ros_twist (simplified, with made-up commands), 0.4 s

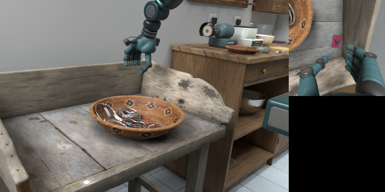R 737 126 168, 38 -1 -93, 93 -2 38, 49, tips 0 -35 144, 35 33 147, 12 33 147, -12 33 146, -35 33 147. Camera -104 849 384, 70 -65 -30, -66 -75 6

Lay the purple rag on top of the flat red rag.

finished: true
